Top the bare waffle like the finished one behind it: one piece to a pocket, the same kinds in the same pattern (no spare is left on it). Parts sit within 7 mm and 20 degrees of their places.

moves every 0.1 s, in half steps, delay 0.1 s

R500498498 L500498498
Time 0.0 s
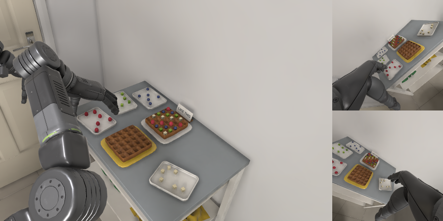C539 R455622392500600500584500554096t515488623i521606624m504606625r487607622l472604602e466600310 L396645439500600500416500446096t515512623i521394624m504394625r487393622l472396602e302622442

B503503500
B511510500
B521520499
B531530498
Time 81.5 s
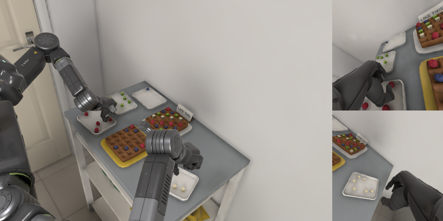C539 R522663379499600500574500567012t515527625i515566626m506544574r490540566l478539560e487638289 L447700478504599513466514407011t518472606i517434608m506457574r490459566l479461559e384629501

hold
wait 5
L496512498
L496524498
L496524498
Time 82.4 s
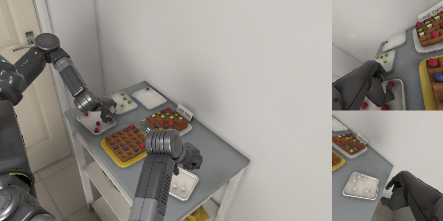C539 R522663379499600500574500567012t515527625i515566626m506544574r490540566l478539560e487638289 L447702478504599513466514407011t518472606i517434608m506457574r490459566l479461559e385629501

L496516500
L496508498500500498500
hold
hold
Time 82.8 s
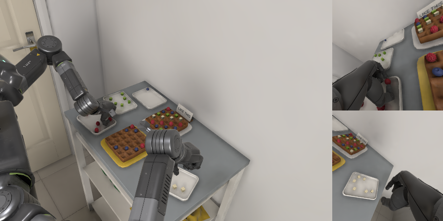C539 R522663379499600500574500567012t515527625i515566626m506544574r490540566l478539560e487638289 L447705477505599513466514407011t518472606i517434608m506457574r490459566l479461559e386632501

hold
Lt500495501i501506500
L498500502
Lt500496500i501506499
Lt500499500i501505500
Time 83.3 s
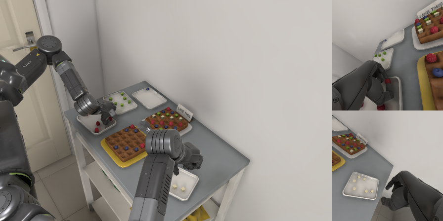C539 R522663379499600500574500567012t515527625i515566626m506544574r490540566l478539560e487638289 L447705478505599513466514407005t518468607i518439608m506457574r490459566l479461559e385632501

Lt500502499i500501499
Lt500501499i500502499m500500498r500500498l500500498
Lt500499499i500503499m500500497r500500497
Li500502500m500500497l500500498
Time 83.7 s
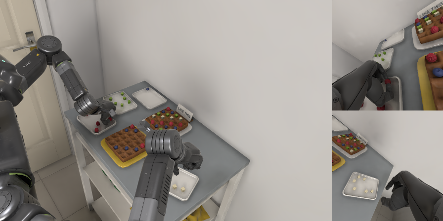C539 R522663379499600500574500567012t515527625i515566626m506544574r490540566l478539560e487638289 L447705478505599513466514407006t517469606i518440607m506457573r491459565l479461558e385632501

Lm500500498r499500498l500500498
Lm500500498
Lt500499499r500500499
hold
L498494500
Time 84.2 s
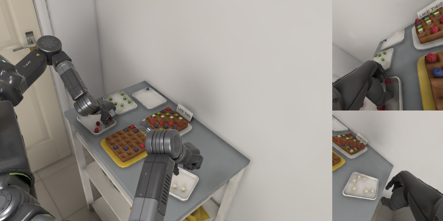C539 R522663379499600500574500567012t515527625i515566626m506544574r490540566l478539560e487638289 L447705478505599513466514407005t518468606i518441608m506456569r490459562l479461556e385632501

L498484498
L498462498e492478496
L502444494e492466494
L517438475498500500500e515464483
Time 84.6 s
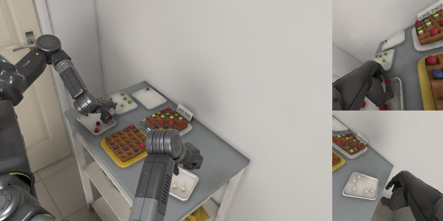C539 R522663379499600500574500567012t515527625i515566626m506544574r490540566l478539560e487638289 L447702477505599513466514407005t518468606i518440608m506457569r490459562l479461556e385630501

L535446450496500502500e547468471
L552462429496500502500e576476458
L560482417496500502500e589486449
L563494410494500502500e593492441
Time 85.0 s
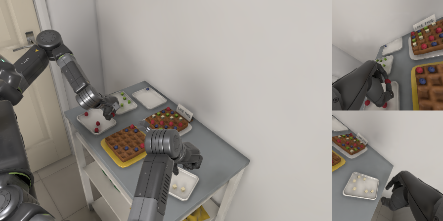C539 R522663379500600500574500567012t515527625i515566626m506544574r490540566l478539560e487638289 L454691468504599511466512407005t518468606i518440608m506457569r490459562l479461556e393623495

L561498411494500502500
L561498409494500500500
L559500413494500500500
L554510423494500500500
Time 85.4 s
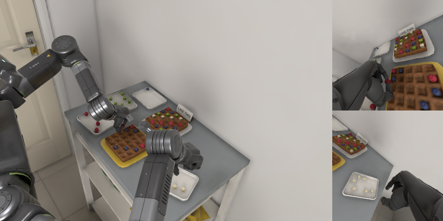C539 R522663379499600500574500567012t515527625i515566626m506544574r490540566l478539560e487638289 L467690449502600508466508406005t518468606i518440608m506457569r490459562l479461556e412623482

L547518435494500500500e553516443
L528518460
L509510483
L500504498
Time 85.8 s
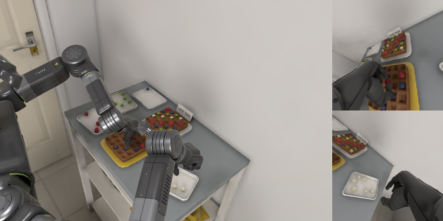C539 R522663378499600500574500567012t515527625i515566626m506544574r490540566l478539560e487638289 L477694435501600504466504406005t518468606i518440608m506457569r490459562l479461556e423626471

hold
hold
hold
Li501503498
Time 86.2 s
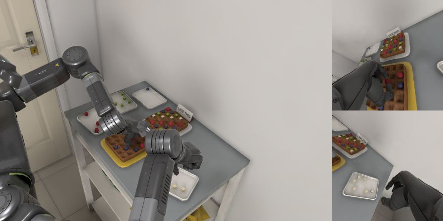C539 R522663379500600500574500567012t515527625i515566626m506544574r490540566l478539560e487638289 L478694435501600504466504406005t518468606i518440608m506457569r490459562l479461556e423627471

hold
L496498500
hold
hold
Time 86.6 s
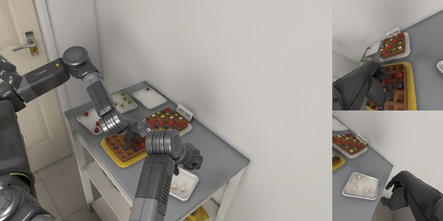C539 R522663379499600500574500567012t515527625i515566626m506544574r490540566l478539560e487638289 L478694435501600504466504406005t518468606i519441608m506457569r490459562l479461556e423627471

hold
L496510500
L492520500
L492524500
L496518500
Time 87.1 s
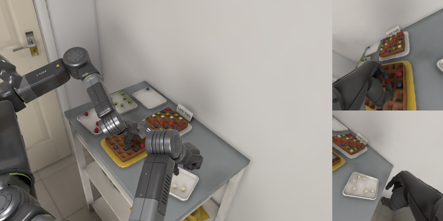C539 R522663379499600500574500567012t515527625i515566626m506544574r490540566l478539560e487638289 L477697435501600504466504406005t518468606i519441608m506457569r490459562l479461556e424628471

L498510500
hold
hold
Lt499500500i500502499
L498500500t499500500i500501500
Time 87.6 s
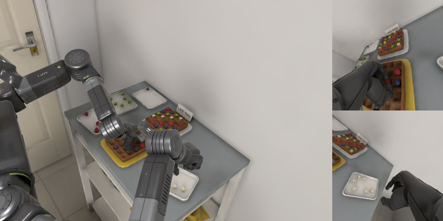C539 R522663379499600500574500567012t515527625i515566626m506544574r490540566l478539560e487638289 L477699435501600504466504406005t518468606i519441608m506457569r490459562l479461556e424630471

Lt500501500i500499500
Li500498500
L496494502t501502500i500497500
L496488502t500503500i500497500
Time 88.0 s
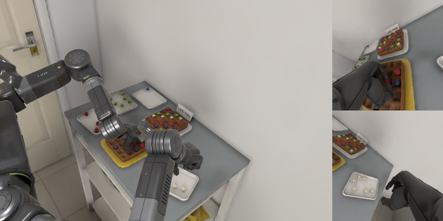C539 R522663379499600500574500567012t515527625i515566626m506544574r490540566l478539560e487638289 L477700435501600504466504406006t517469606i519440608m506457569r490459562l479461556e424630471

L496480502500502500500i499496500m500500502r500500501l500500501
L492478504500506500500t500501500m500500503r500500502l500500502
L479482517500516500500m500500504
L462490532500530500500r500500502l500500502
